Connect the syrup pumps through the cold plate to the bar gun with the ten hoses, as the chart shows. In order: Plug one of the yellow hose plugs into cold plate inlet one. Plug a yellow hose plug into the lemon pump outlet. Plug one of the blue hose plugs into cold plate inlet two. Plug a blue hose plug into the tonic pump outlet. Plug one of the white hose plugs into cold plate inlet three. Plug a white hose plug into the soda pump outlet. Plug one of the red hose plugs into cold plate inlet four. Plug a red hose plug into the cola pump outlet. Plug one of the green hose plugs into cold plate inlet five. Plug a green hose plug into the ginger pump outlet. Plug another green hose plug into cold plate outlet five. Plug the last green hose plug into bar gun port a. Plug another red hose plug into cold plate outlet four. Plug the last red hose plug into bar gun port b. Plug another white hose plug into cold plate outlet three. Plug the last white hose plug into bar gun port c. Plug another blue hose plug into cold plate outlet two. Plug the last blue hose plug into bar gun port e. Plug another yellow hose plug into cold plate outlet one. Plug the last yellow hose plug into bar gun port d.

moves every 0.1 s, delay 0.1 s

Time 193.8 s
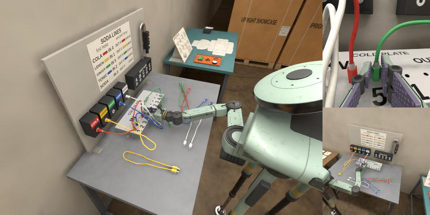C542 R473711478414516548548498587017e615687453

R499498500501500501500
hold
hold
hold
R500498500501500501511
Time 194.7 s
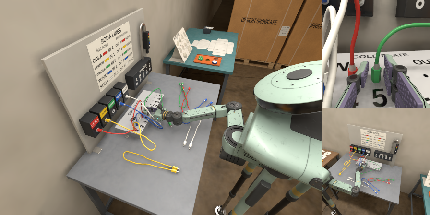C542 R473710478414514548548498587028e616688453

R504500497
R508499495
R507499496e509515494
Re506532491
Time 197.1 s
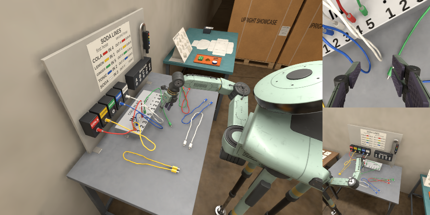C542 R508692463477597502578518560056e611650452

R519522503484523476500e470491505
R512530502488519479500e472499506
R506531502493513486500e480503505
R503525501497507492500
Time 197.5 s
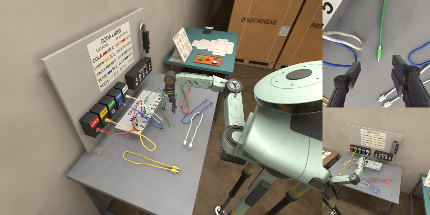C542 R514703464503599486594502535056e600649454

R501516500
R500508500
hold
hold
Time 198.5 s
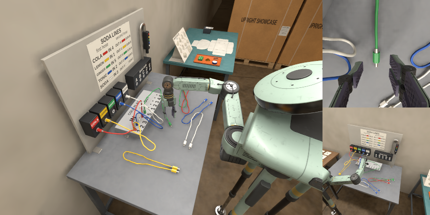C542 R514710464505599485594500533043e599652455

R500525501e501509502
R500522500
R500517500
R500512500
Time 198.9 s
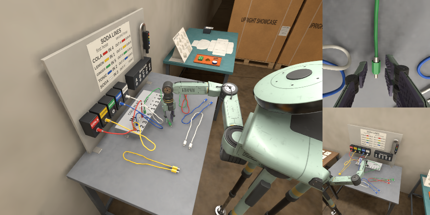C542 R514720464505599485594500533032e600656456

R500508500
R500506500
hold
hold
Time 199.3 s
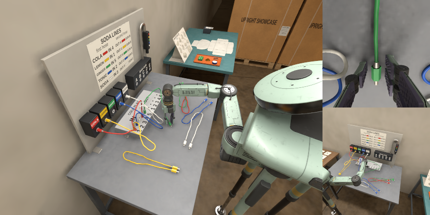C542 R514724464505599485594500533032e600659456

R500501500500501500468
hold
hold
hold
hold
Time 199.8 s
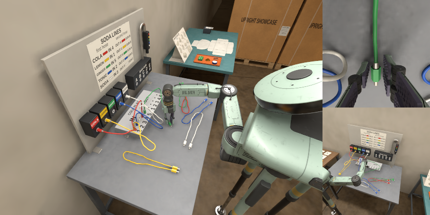C542 R514724464505599486595500532021e600659456

hold
hold
hold
hold
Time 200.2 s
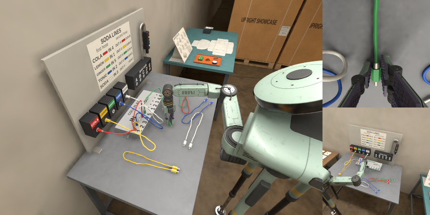C542 R514724464505599485595500532017e600659456

hold
R500495500
R500488500
R499475500500501500500e499485497
R497464499500504500500e497479496
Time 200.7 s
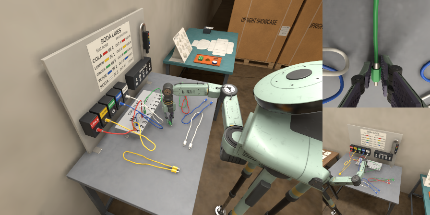C542 R514721464505599485595500532017e600658456

R493457497500513499500e496475494
R490455496501523499500e494473493
R486455494501528499500e492472492
R483455493500528499500
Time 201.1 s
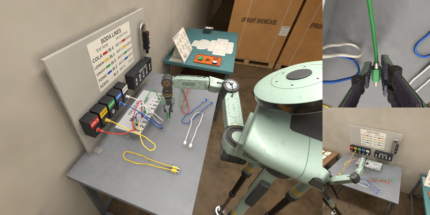C542 R511703463502599486600499509017e598648454

R481457492500528499500e486486496
R479458492500529499500
R479460491499528499500e483489497
R478458491499528499500e481489496
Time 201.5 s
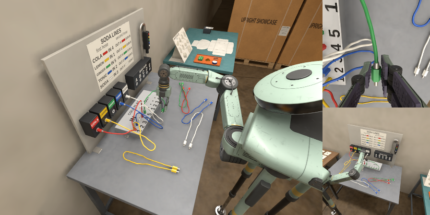C542 R503685460498599485595498468017e593640451

R478460491499529500500e480492497
R477461491499529499500e479491495
R473463489498529499500e474487493
R469468487498528499500e470491493
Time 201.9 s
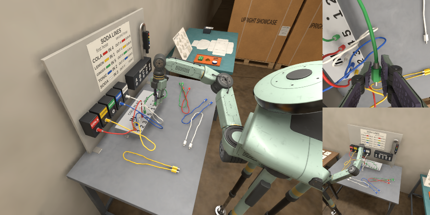C542 R493667456492599486574496432017e584635450

R465475485498528499500e468493492
R460481484497528500500e465496492
R458489483497528500500e465500493
R456495482497529500500e465500491
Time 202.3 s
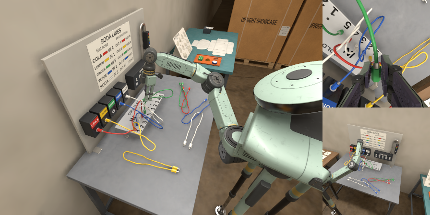C542 R478657449488598485541492409017e570632446

R456500482496528500500e465503490
R457502482496528500500e465506490
R457508482495529500500
R459515485495528500500
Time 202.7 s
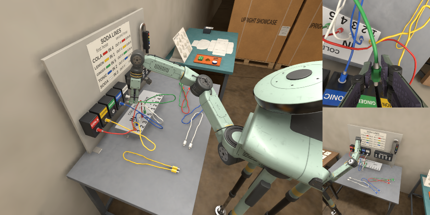C542 R460657442483598486501486401017e554633442

R466527493496526500500
R473536501496522500500
R478539506497514501500e492516504
R481535508e491514502
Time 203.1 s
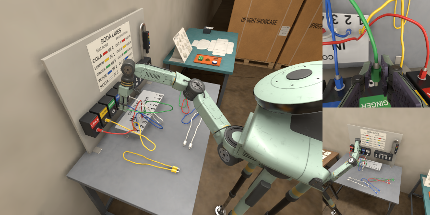C542 R445671440479597486466479408017e544640440

R486526506
R492515503
R497507502
R499502501
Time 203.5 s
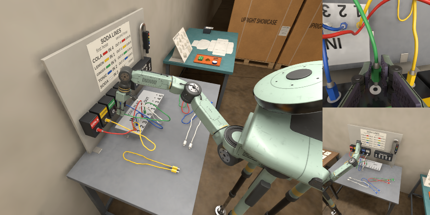C542 R441678441478597486465479409017e541643440

hold
hold
hold
hold
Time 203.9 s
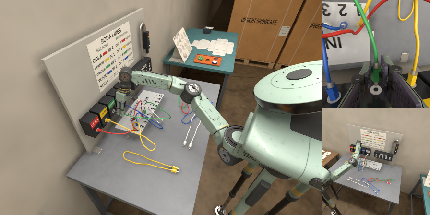C542 R441679441478597486465479409017e541643440

hold
hold
hold
hold
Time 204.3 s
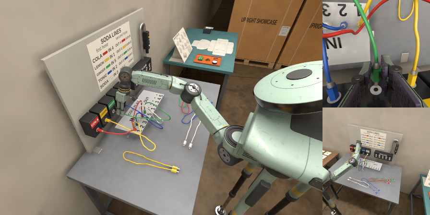C542 R441679441478597486465479409017e541643440

hold
hold
hold
hold
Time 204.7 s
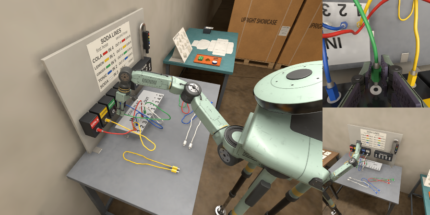C542 R441678441478597486465479409017e541643440

R496500502500500499500
R493500503500499498500
R492501502
R494501502
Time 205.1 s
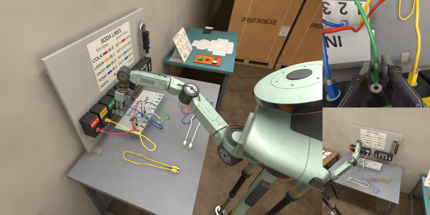C542 R439679442480597486466479408017e538644439

R495500502
R495499502
R494500502
R494500503
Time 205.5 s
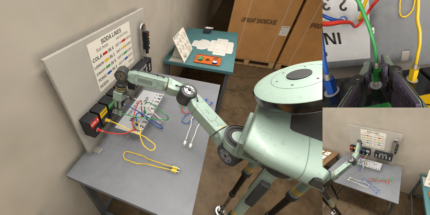C542 R437678443480597486466480408017e535644436

R492501503500500502500
R490501504501501503500
R490501504501501503500
R489501505502501504500
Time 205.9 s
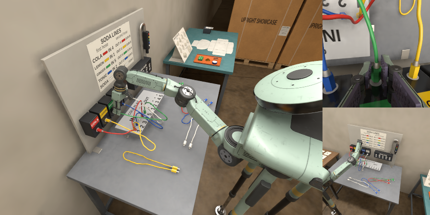C542 R435679443479597486466479408017e532645434

hold
hold
R497500502500501501500
R500499500499501499500
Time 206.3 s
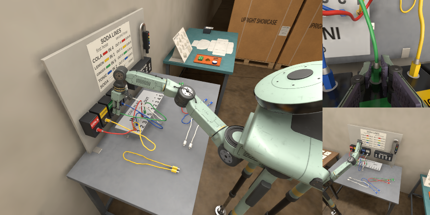C542 R434679444478597486466479408016e532645435

hold
hold
R500500500500500500500
hold
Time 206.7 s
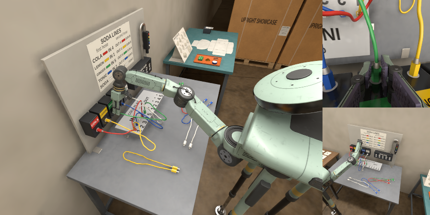C542 R434679444479597486466479408016e531645434

hold
R501500500500500500511
hold
hold
hold
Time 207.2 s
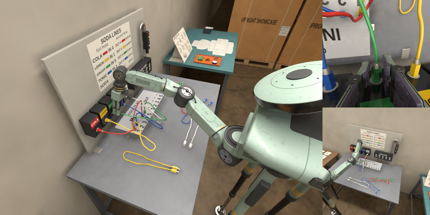C542 R434679444479597486466479408028e531645434

R500499500
R501495501
R503488501500500500504
R510478501e506487499
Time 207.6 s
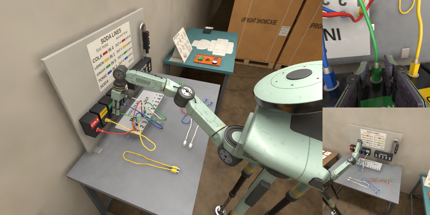C542 R434677444479597486466479408028e531645434

R519471499e516483504
R535472493e535481516
R548480485
R555487481e555496528
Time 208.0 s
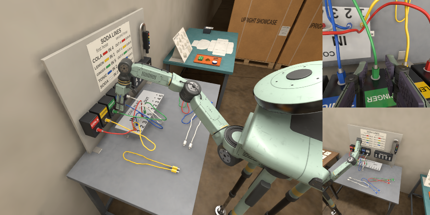C542 R448666441479597486466479408032e545637440

R557490479
R558492478
R558493478e552496513
R557494478e551495508
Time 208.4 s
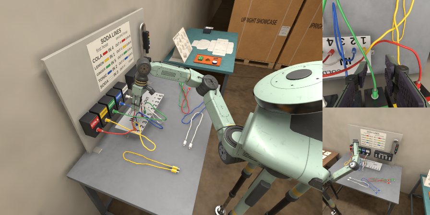C542 R469662433478597487466480408032e563637447

R556494479e548497505
R550494481e541500503
R541495484e533501501
R527497489e521501500
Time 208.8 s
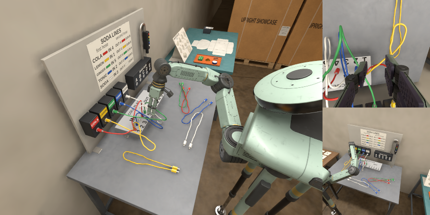C542 R491660425478597487466480408032e584635450

R517499493
R507499498
R502500500
R500500500
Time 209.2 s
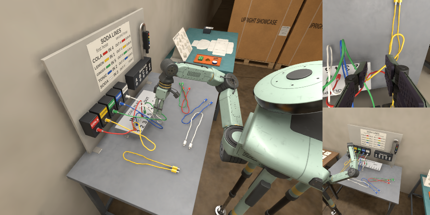C542 R497659422479597486466479408032e591636450

hold
hold
B501497500
B501493500
B502489500
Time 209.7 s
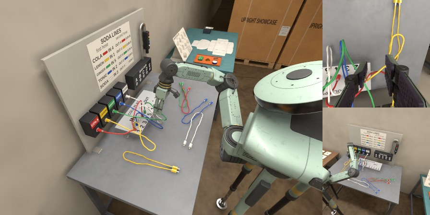C542 R497659422479597486466479408032e591636450

B503484500
B505479500
B506475500
B506472500
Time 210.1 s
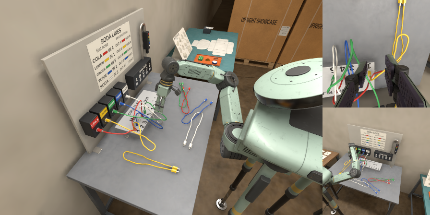C542 R500659430479597486466479408032e594636459

B506469500
B507465500
B508462500
B509459500
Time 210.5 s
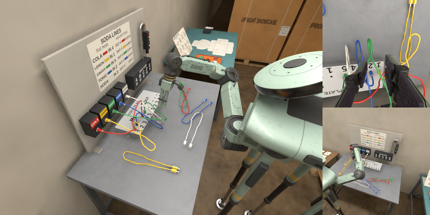C542 R504659441479597486466479408032e598636468

B509457499
B509456499
B510455500
B510456500
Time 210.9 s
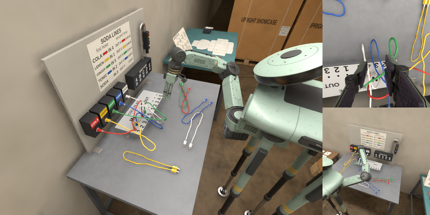C542 R512659461479597486466479409032e606636490

B510455500
B509456500
B509457500
B509458500
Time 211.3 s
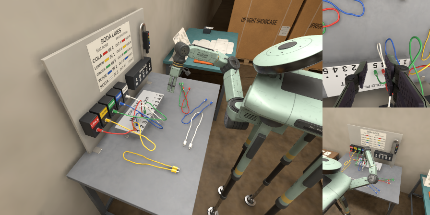C542 R519659478479597486466479408032e613636508

B508461500
B508463500
B507466499
B506469499
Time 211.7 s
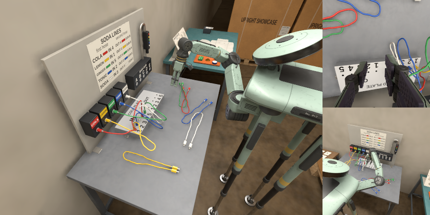C542 R525659494479597486466479409032e619636523

B505473500
B505477500
B504482500
B503486500
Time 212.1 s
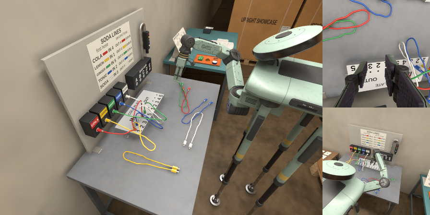C542 R529659504479597485465479409032e622636531

B502491500
B501496500
hold
hold
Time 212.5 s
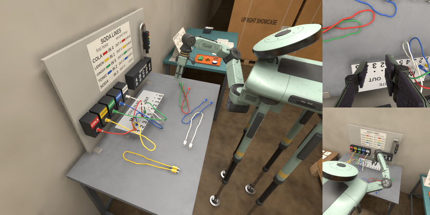C542 R530659508479597486465479409032e624636535

hold
hold
R501502505500502499500
R503506512500504499500
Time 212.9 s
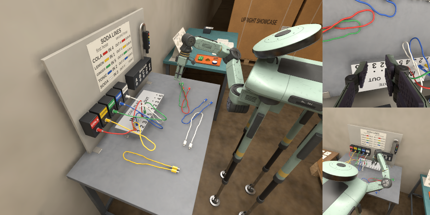C542 R530659508479597486465479409032e624636535

R505512524500509497500
R507518535501513496500
R509523547502517495500e514503500
R511527554502520495500e515502499
